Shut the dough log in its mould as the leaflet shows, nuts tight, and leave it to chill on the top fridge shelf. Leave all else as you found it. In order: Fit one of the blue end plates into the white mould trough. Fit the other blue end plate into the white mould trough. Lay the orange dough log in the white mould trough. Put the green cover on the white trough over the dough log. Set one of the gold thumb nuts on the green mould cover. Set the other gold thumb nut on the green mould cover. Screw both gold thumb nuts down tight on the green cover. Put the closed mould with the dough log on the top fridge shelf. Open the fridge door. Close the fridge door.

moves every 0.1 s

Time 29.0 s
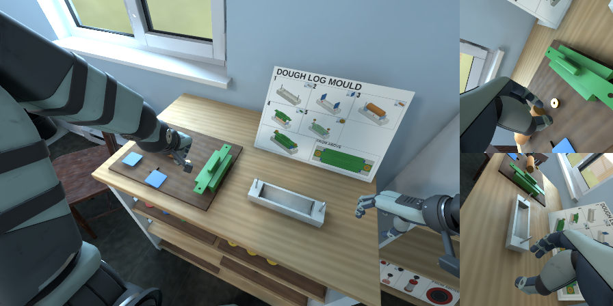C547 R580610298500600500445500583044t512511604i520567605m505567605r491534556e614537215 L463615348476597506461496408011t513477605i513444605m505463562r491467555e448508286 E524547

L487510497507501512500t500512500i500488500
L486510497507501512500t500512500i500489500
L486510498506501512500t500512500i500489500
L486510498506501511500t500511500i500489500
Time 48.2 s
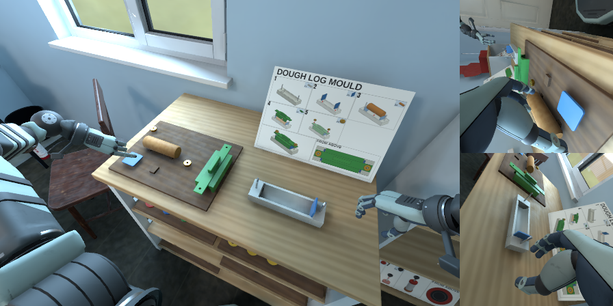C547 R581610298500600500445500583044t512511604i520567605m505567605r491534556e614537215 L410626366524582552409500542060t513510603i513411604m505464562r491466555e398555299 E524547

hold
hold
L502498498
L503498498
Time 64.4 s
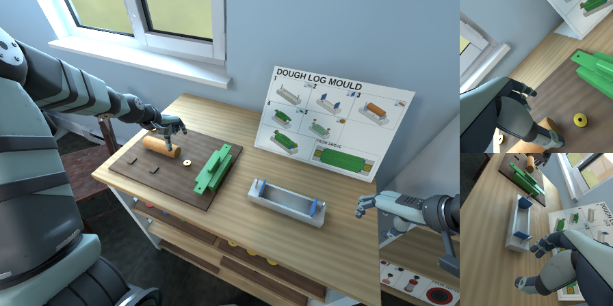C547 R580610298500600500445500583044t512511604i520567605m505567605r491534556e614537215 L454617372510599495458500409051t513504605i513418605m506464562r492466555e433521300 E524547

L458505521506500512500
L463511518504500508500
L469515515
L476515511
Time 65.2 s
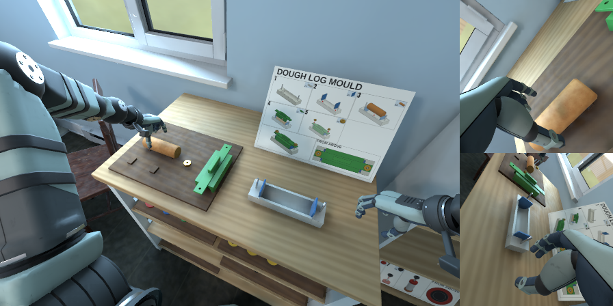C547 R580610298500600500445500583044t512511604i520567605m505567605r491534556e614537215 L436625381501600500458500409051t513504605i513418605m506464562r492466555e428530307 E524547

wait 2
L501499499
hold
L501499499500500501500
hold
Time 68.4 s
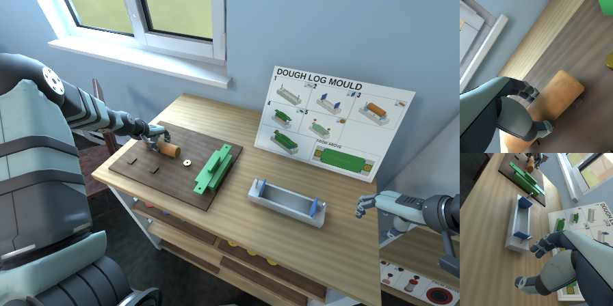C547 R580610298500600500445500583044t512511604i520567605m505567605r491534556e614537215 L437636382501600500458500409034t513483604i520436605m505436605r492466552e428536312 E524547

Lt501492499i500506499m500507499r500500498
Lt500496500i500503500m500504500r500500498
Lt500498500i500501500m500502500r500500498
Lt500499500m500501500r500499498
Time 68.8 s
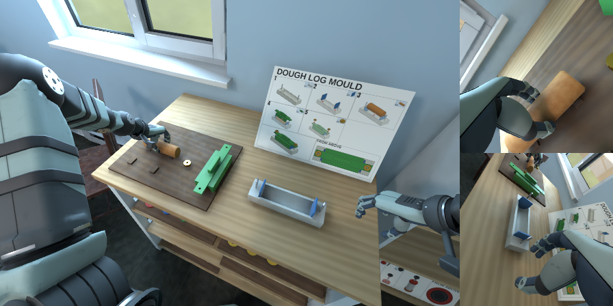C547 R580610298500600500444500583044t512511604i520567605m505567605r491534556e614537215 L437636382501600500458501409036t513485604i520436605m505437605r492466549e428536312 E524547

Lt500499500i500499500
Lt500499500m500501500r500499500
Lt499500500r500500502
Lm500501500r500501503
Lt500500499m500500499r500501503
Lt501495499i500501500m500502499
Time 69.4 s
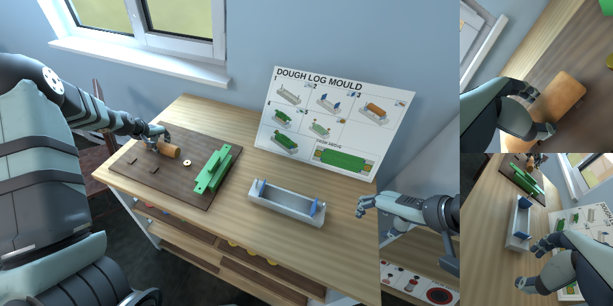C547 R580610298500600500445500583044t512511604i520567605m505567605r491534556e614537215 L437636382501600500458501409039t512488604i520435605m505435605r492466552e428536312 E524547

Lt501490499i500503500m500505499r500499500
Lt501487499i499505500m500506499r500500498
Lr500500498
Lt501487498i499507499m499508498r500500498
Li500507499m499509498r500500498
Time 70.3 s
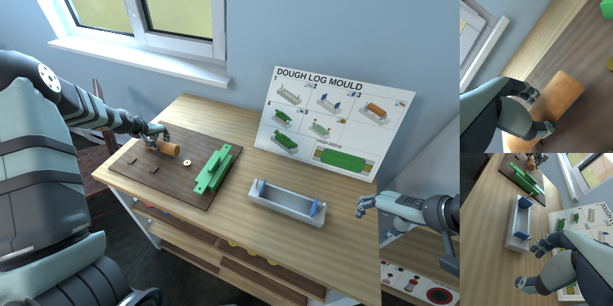C547 R580610298500600500444500583044t512511604i520567605m505567605r491534556e614537215 L437633381501600500458500409034t513485604i520438605m505438605r492465548e428535311 E524547

L500468499
L501459499
L501459499e502481484
L500467498e501486487
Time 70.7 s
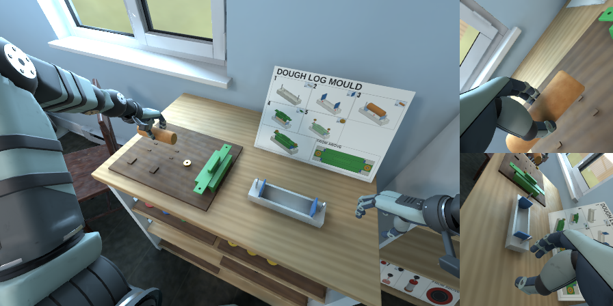C547 R580610298500600500444500583044t512511604i520567605m505567605r491534556e614537215 L437617382501600500458501409033t513485604i520438605m505438605r492464548e429527305 E524547

L500480498e501492493
L500490499
Lt499488498m500505499r500499499
hold
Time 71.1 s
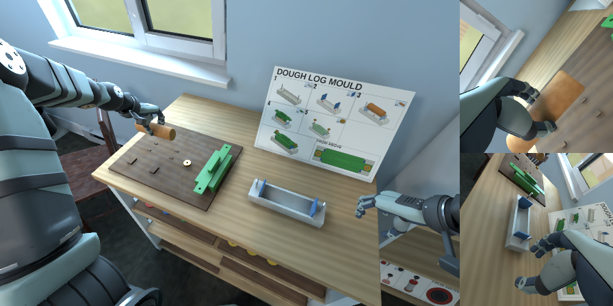C547 R580610298500600500445500583044t512511604i520567605m505567605r491534556e614537215 L437614382501600500458500409033t513484604i520438605m505438605r492464547e429525302 E524547

hold
hold
L510497493
L522497488
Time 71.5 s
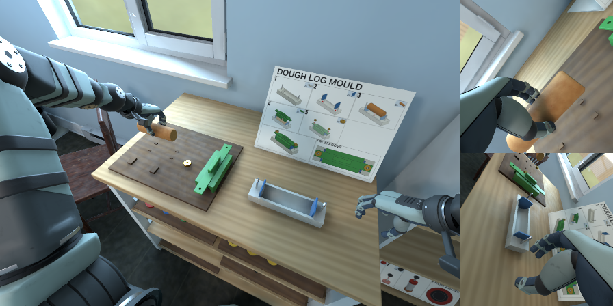C547 R581610298500600500445500583044t512511604i520567605m505567605r491534556e615537215 L440614380501600500458501409033t512484604i520438605m505438606r492464547e430524302 E524547

L534495482
L543494477
L547494474
L548494474t502488498m500507498
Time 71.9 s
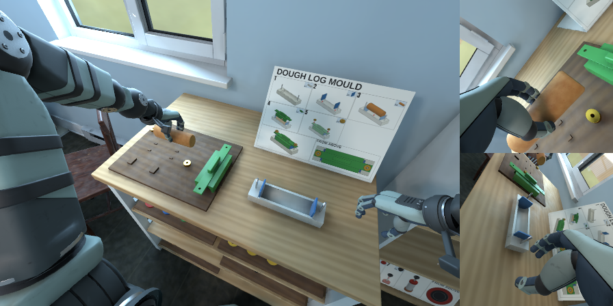C547 R580610298500600500444500583044t512511604i520567605m505567605r491534556e614537215 L458612371500600500458501409033t512484604i520438605m505438606r492464547e438517298 E524547

L547494474499501500500
L547494474
L546494475
L547495475500501500500
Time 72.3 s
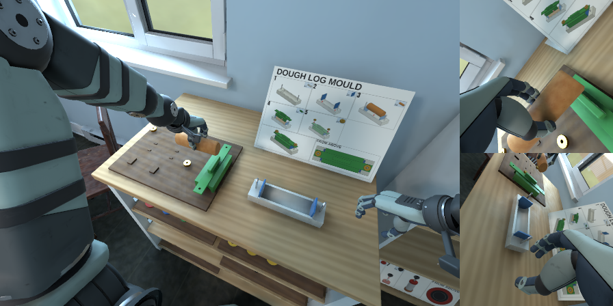C547 R580610298500600500445500583044t512511604i520567605m505567605r491534556e614537215 L478611361500600500457500409033t513484604i520438605m505438605r492464547e451511292 E524547

L547495475
L547495474
L546496474
L546497475
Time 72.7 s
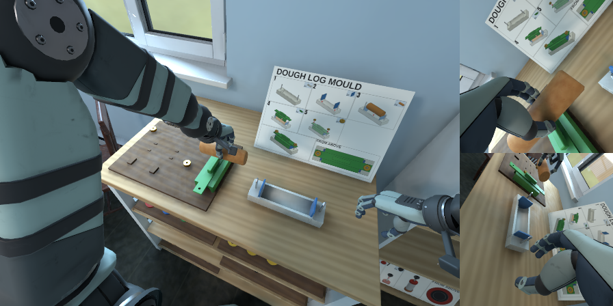C547 R580610298500600500445500583044t512511604i520567605m505567605r491534556e614537215 L498609350500600500457500410033t513484604i520438605m505438605r492464547e464509285 E524547

L547498475
L546499475
L547499475e525503488
L546499475e514504498
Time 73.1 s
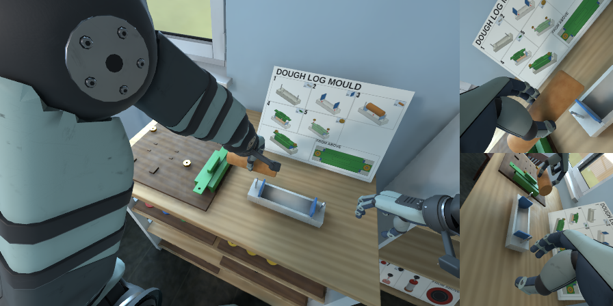C547 R580611298500600500445499583044t512511604i520567605m505567605r491534556e614537215 L519609340500600500457500410033t513484604i520438605m505438605r492464547e477509278 E524547

L545499475e508505505
L544500476e509508510
L543504476500501500500e513512515
L539510478e519515515
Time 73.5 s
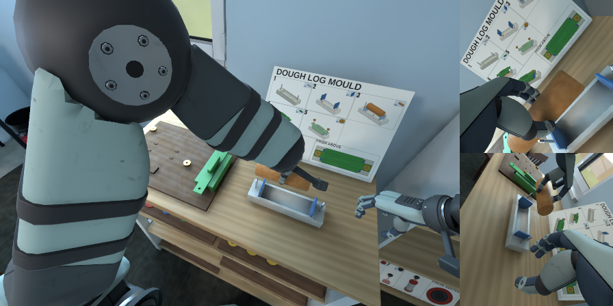C547 R580611298500600500445499583044t512511604i520567605m505567605r491534556e614537215 L538611330499600500456500410033t513484604i520438605m505438605r492464547e482512282 E524547

L524519486e517518518
L510524494500500499500e513518519
L501519498
L498510499
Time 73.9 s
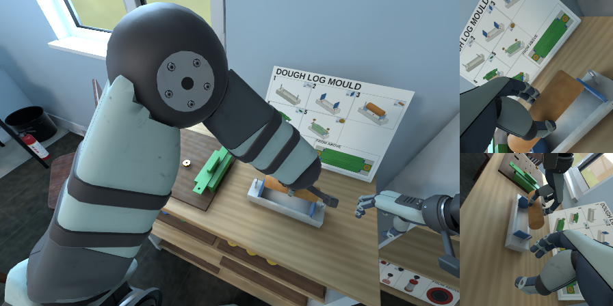C547 R580611298500600500445500583044t512511604i520567605m505567605r491534556e613537215 L542619328500600500456500410033t513484604i520438605m505438605r492464547e487519288 E524547

Lt499489498
hold
hold
L499499500
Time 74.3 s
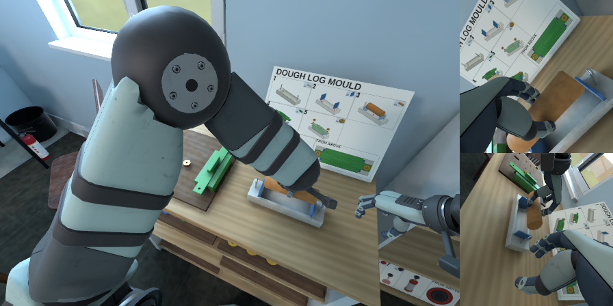C547 R580611298500600500445499583044t512511604i520567605m505567605r491534556e614537215 L542620328500600500456500410033t512484604i520438605m505438605r492464547e488519288 E524547

hold
L499501500500500501500
L499503500501500502500
L499507501501499503500
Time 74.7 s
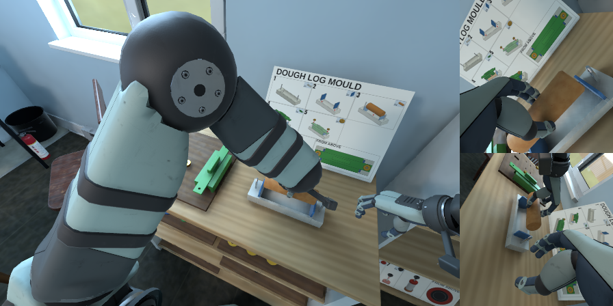C547 R580611298500600500444499583044t512511604i520567605m505567605r491534556e614537215 L543621328498600501456500410033t512484604i520438605m505438605r492464547e489520288 E524547

L499509501501499503500e508511508
L499512501e505513514
L499513501e505513513
L499514500e505514513
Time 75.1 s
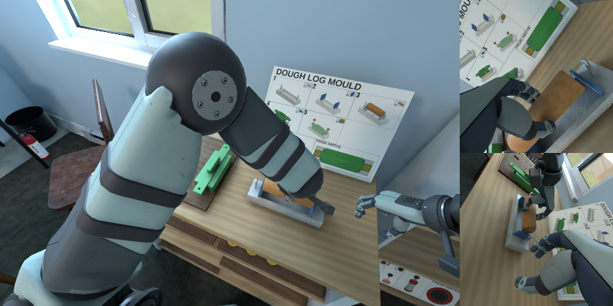C547 R580611298500600500445499583044t512511604i520567605m505567605r491534556e614537215 L542627329496600501457499410033t512484604i520438605m505438605r492464547e492524292 E524547

L499514499t501489498i499505499e503515515
L498514499e504514512
L498512499e505511507
L499507499e505508504
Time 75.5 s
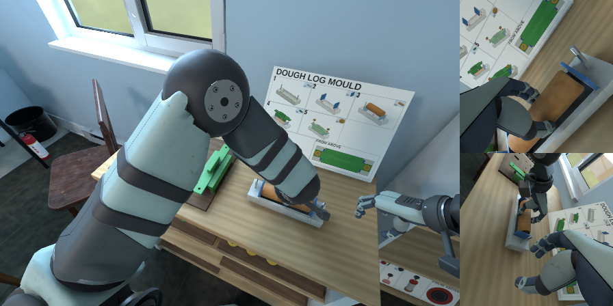C547 R580611298500600500444499583044t512511604i520567605m505567605r491534556e614537215 L542633328496600501457499410033t512484604i519438605m505438605r492464547e493529297 E524547

L499503499e503505502
Le502503501
hold
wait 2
L498499500
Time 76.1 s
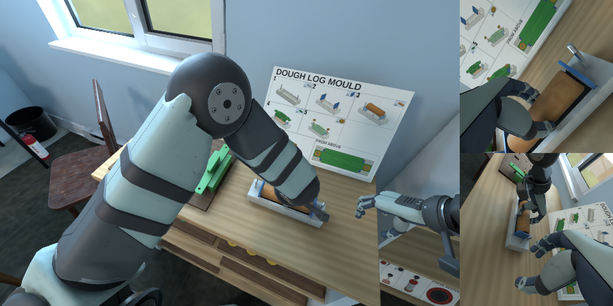C547 R580611298500600500445499583044t512511604i520567605m505567605r491534556e614537215 L542634328496600501457499410033t512484604i519438605m505438605r492464547e494530297 E524547

L497499500
L497499500
hold
hold
L499500500t501491498i500503499m500505498
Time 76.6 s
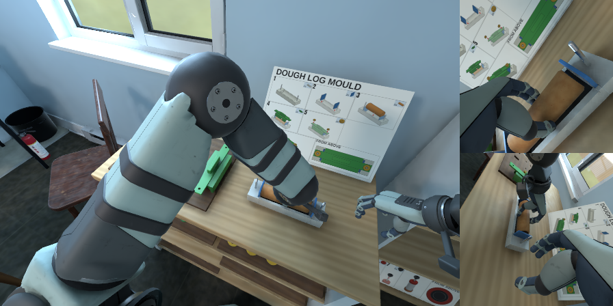C547 R580611298500600500445499583044t512511604i520567605m505567605r491534556e614537215 L542635329496600501457499410033t512484604i519438605m505438605r492464547e493530298 E524547

Lt500497500i500501500m500502500
Lt500501500i500499500m500499500
L499499499500500501500
Lt500501500i500498500m500499500
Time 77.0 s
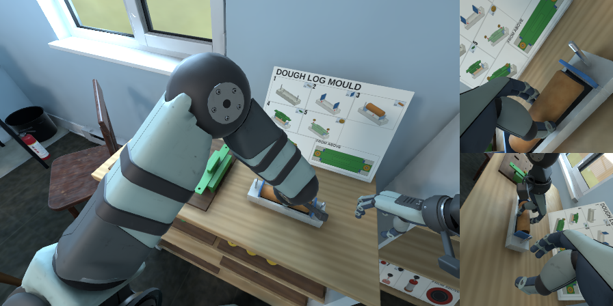C547 R580611298500600500445499583044t512511604i520567605m505567605r491534556e614537215 L542635329495600501457499410034t512485604i520438605m505437606r492464547e494531298 E524547

L498499499t500502500i500498500m500499500
L498493499t500504500i500496500m500497500
L499484499t500507500i500492501m500493500r500501502
L499470499t500508500i500492501m500491500r500502505
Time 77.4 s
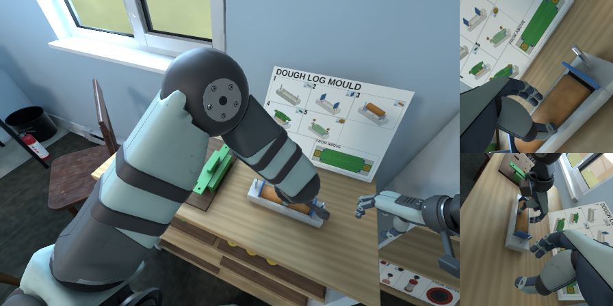C547 R580611298500600500445499583044t512511604i520567605m505567605r491534556e614537215 L542632329495600501457499410043t512489604i520433605m505434606r492464547e492528297 E524547

L498459500500501500500t500505500r500502505
L492462502500506500500m500497500r500501505
L486473505500512500500r500501504
L482486508499516500500
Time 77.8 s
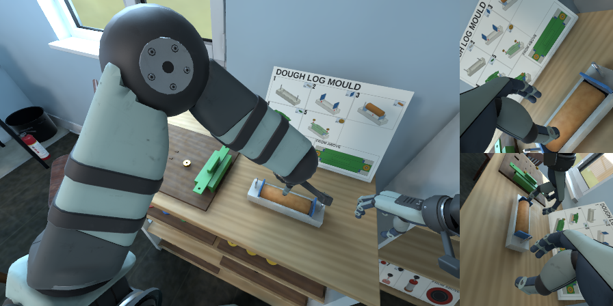C547 R580611298499600500444499583044t512511604i520567605m505567605r491534556e614537216 L539617330495600502449499414053t512494604i520428606m505427606r492466554e481519295 E524547

L480496509499518499500
L479500510499519499500r500500501
L479500509500518500500
L480500509500518500500
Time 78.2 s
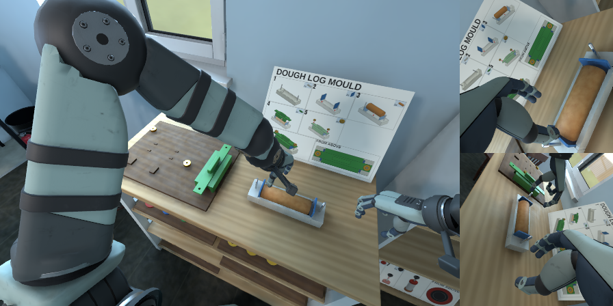C547 R580611298500600500444499583044t512511604i520567605m505567605r491534556e614537215 L533616333496600502430499428053t512494604i520428606m505427606r492467555e466519301 E524547

L480499509499519500500
L479500509499519500500
L479500509500518500500e468511512
L479500509500518500500
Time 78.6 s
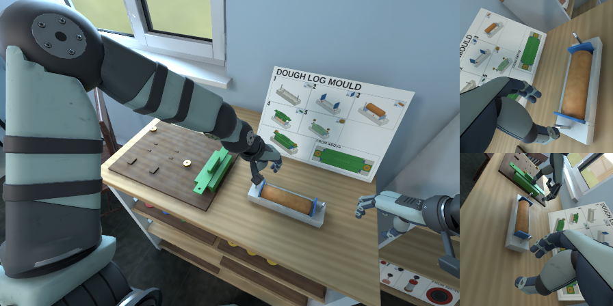C547 R580611298500600500444499583044t512511604i520567605m505567605r491534556e614537215 L524616338497600502412499453053t512494604i520428606m505427606r492466555e452522306 E524547

L480500509499519500500
L480500509499519500500
L480500509499519500500
L480500509500519500500
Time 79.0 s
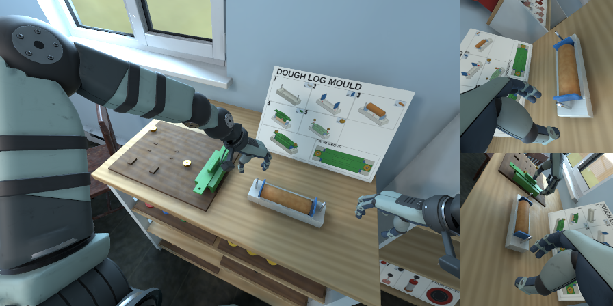C547 R580610298500600500445499583044t512511604i520567605m505567605r491534556e614537215 L515616342498600501402499479053t512494604i520428606m505427606r492466555e442526308 E524547

L480500509500519500500
L480499508499518500500
L480499508499518501500
L480500508499518501500
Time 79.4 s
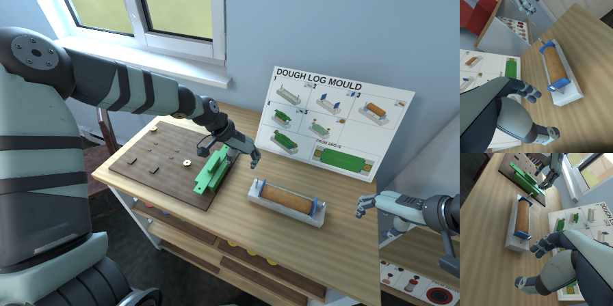C547 R580610298500600500445499583044t512511604i520567605m505567605r491534556e614537215 L508616345499600501400499504053t512494604i520428606m505427606r492466555e438529310 E524547

L481500508499518500500
L481500509499518500500
L479501509500518500500
L473503512500514500500
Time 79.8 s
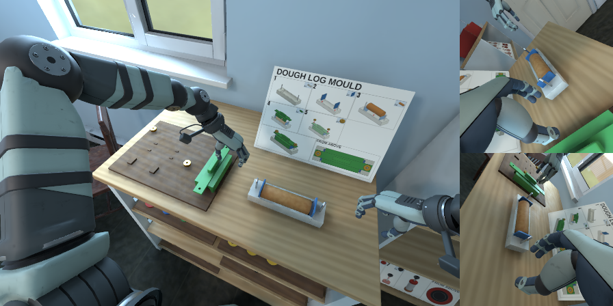C547 R580610298500600500445499583044t512511604i520567605m505567605r491534556e614537215 L499617350499600500406499534053t512494604i520428606m505427606r492466555e438532312 E524547

L468505514500509500500
L471506513
L479505509
L489502504
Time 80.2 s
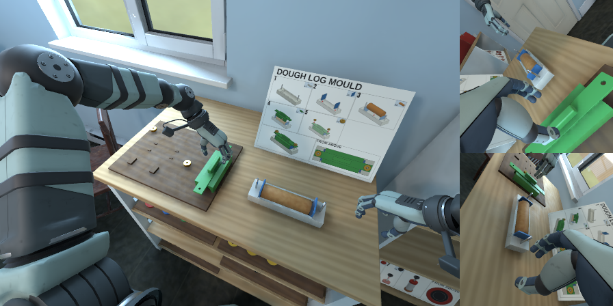C547 R580610298500600500444500583044t512511604i520567605m505567605r491534556e614537215 L487619355500600500409500541053t512494604i520428606m505427606r492466555e435535313 E524547

hold
L500499499
hold
hold
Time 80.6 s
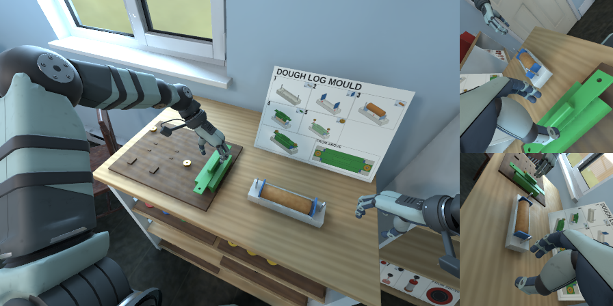C547 R580610298500600500445499583044t512511604i520567605m505567605r491534556e614537215 L486619356499600500409499541053t512494604i520428606m505427606r492466555e435535313 E524547

hold
hold
L501500499
hold
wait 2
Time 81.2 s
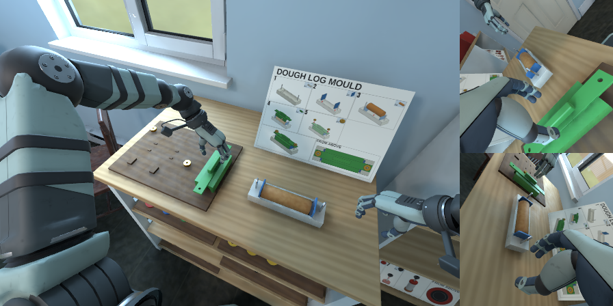C547 R580610298500600500444500583044t512511604i520567605m505567605r491534556e614537215 L487619356499600500409499541053t512494604i520428606m505427606r492466555e435535314 E524547

L499507499t500496500i500501500m500504500
L498515500499501500500t500493500i500505500m500507500
L498521501t500490500i500508500m500510500
L499521501500500499500t500489500i500510500m500511500
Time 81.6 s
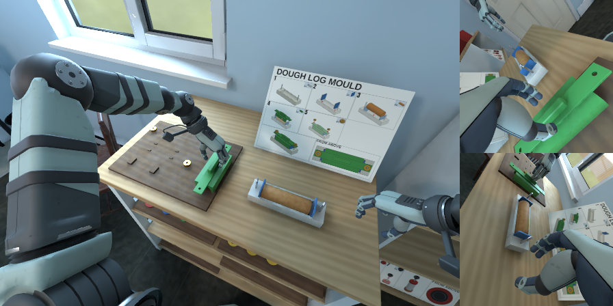C547 R580610298500600500445500583044t512511604i520567605m505567605r491534556e614537215 L486626356499600499409500542038t512486605i520434606m505436606r492466555e436538316 E524547

L500516500t500489500i500510500
L499509499t500495500m500506500
Lt500497500i500506500m500504500
Lt501498499i500504499m500503499
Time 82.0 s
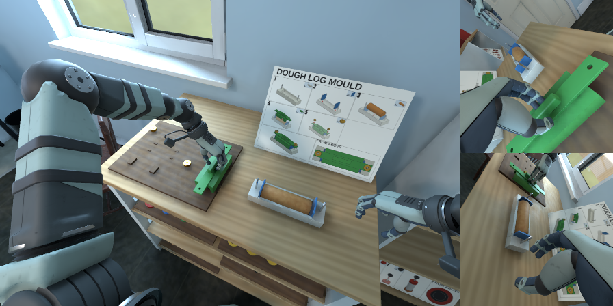C547 R580610298500600500444500583044t512511604i520567605m505567605r491534556e614537215 L486630356500600500409500542022t512479605i520443606m505444606r492466555e436541318 E524547

L500500499t501487496i500509497m500507497r500500498
Lt500498500i500501500m500501500r500499500
L500499499t500495499i500503499m500503499r500500499
Lt501492498i499505499m500504499r500500498
Lt500503501i500498501m500498501r500500501
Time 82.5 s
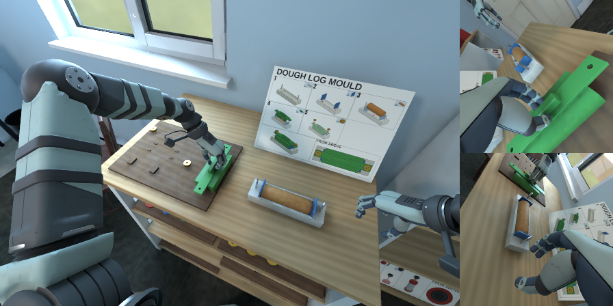C547 R580610298500600500445500583044t512511604i520567605m505567605r491534556e614537215 L486630356500600500409500542012t513473603i520448604m505448604r492466554e436541318 E524547

Lt500505501i500496501m500496501
Lt500495499i500502499m500502499r500500501
Lt502482494i499510497m499510496r500500498
Lt503474489i498514495m499514494
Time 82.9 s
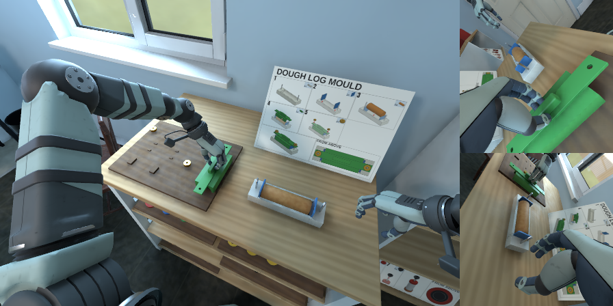C547 R580610298500600500444500583044t512511604i520567605m505567605r491534556e614537215 L486630356500600500409500542010t513471603i519449604m505449604r492466555e436541318 E524547

Lm499511495r500500498
L500497499r500500498
L500494499m500511496r500500498
L502485498500498500500r500500498
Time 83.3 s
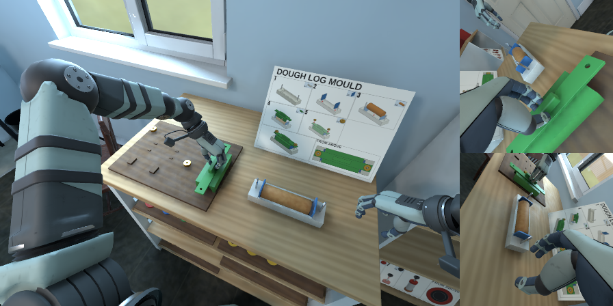C547 R580610298500600500444500583044t512511604i520567605m505567605r491534556e614537215 L486629356500600500409500542008t513470603i519449604m504449604r492466552e436540317 E524547

L505473496500494500500t502478490m500511495r500500498
L508467494500489500500e489484487
L508471494501485500500r500500498
L506480495500482500500
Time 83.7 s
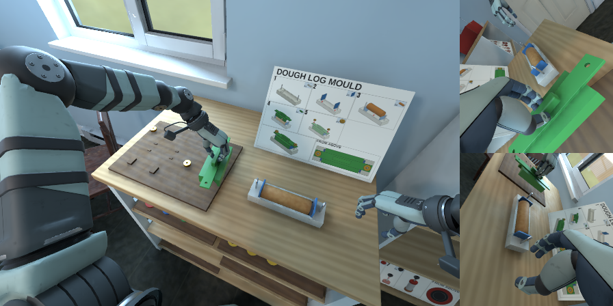C547 R580610298500600500444499583044t512511604i520567605m505567605r491534556e614537215 L489618355500600500404500528008t513470603i519449604m505450604r492466550e432534312 E524547

L504488497500482500500
L502492498500482500500r500499499
L502494498500482500500
L502494497500482500500
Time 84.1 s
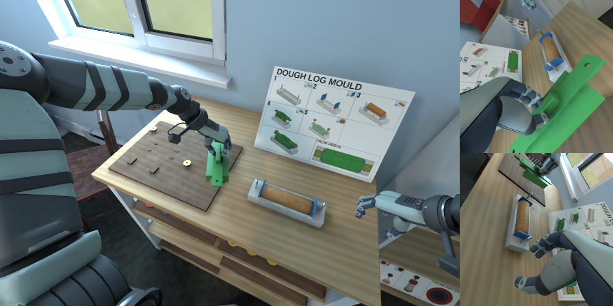C547 R580611298500600500444500583044t512511604i520567605m505567605r491534556e614537215 L491615354500600500400500504008t513470603i519449604m505450604r492465548e428530307 E524547

L502493497501482500500r500499499
L502493498501482500500
L502494498500482500500
L503494498500482500500
